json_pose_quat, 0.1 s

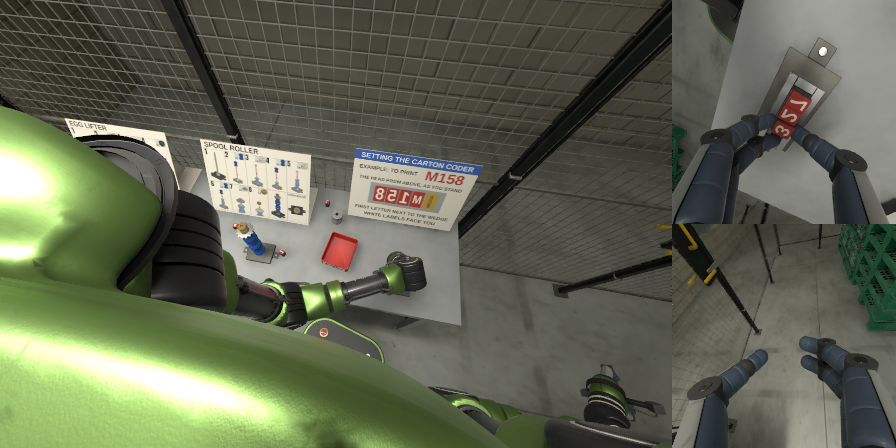R 337 -685 153, 40 -71 -58, -90 -42 -11, 35, tips 0 -26 146, 12 25 147, -12 26 147. L 392 -63 56, -5 -15 -99, 78 61 -13, 11, tips 0 15 145, 12 -16 147, -12 -10 145. Base. Head 26 63. Camera 89 25 952, 41 20 -89, 44 -90 0
{"right": {"position": [0.337, -0.685, 0.153], "rotation": [0.203, 0.736, -0.499, 0.411], "gripper": 0.035, "thumb": [0.000, -0.026, 0.146], "index": [0.012, 0.025, 0.147], "middle": [-0.012, 0.026, 0.147]}, "left": {"position": [0.392, -0.063, 0.056], "rotation": [0.012, 0.435, 0.897, -0.079], "gripper": 0.011, "thumb": [0.000, 0.015, 0.145], "index": [0.012, -0.016, 0.147], "middle": [-0.012, -0.010, 0.145]}, "base": [0.000, 0.000, 0.000], "head": [0.451, 1.098]}

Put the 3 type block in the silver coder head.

{"right": {"rotation": [0.204, 0.735, -0.498, 0.412]}, "left": {"position": [0.392, -0.063, 0.051], "gripper": 0.000, "thumb": [0.000, 0.011, 0.144], "index": [0.012, -0.009, 0.144], "middle": [-0.012, -0.010, 0.146]}, "head": [0.449, 1.098]}
